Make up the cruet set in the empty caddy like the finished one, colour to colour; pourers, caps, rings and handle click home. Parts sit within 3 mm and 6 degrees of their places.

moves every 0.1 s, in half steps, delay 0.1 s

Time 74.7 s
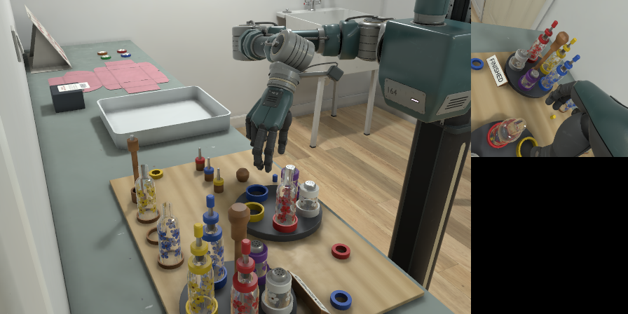C528 R518604448500600500452500413068t515505625i524588625m506588625r490540566l479540559e511569550

R400506518500500500500
R401510517
R401510517
R401512517
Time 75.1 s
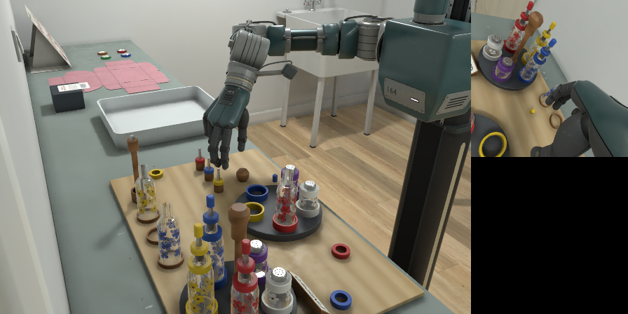C528 R497605452501600500452501412068t515505625i524588625m506588625r490540566l478539560e511570556

R401512517
R401512517
R403512517
R403514517e499504474
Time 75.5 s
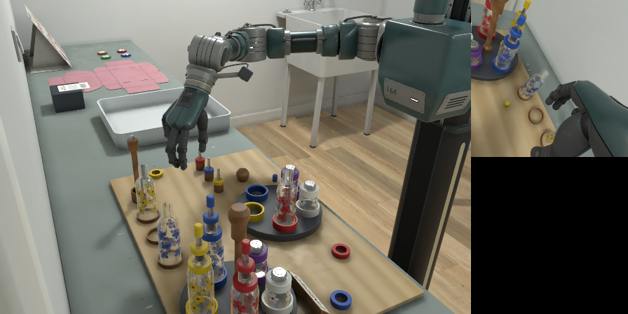C528 R475608456501600500452501412068t515505625i524588625m506588625r490540566l478539560e511572555

R407518514e500502465
R421522514
R443528510
R467528506
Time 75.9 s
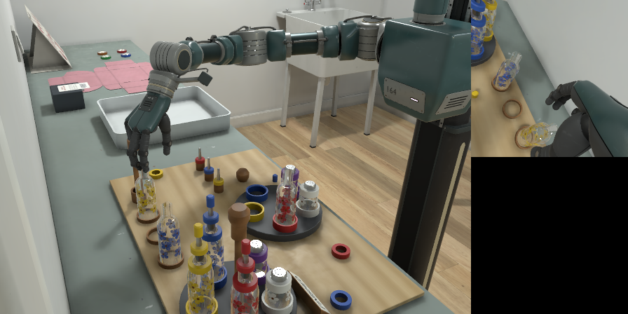C528 R455612459501600500452501412068t515505625i524588625m506588625r490540566l478539560e511573549

R484524503
R494512501
hold
hold
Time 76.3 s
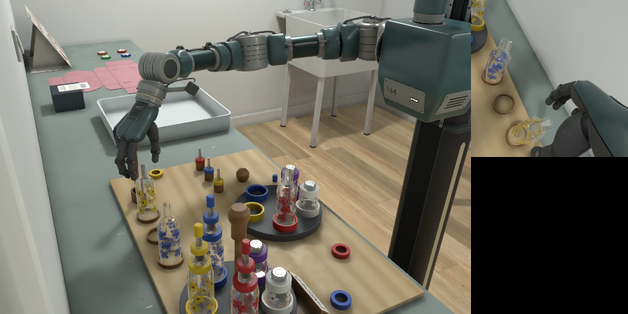C528 R449617460501600500452500412068t515505625i524588625m506588625r490540566l478539560e512575546

hold
hold
R504518499t500503500i500496500m500496500
R506538501t500504500i500495500m500495500
R506548501t500504500m500495500
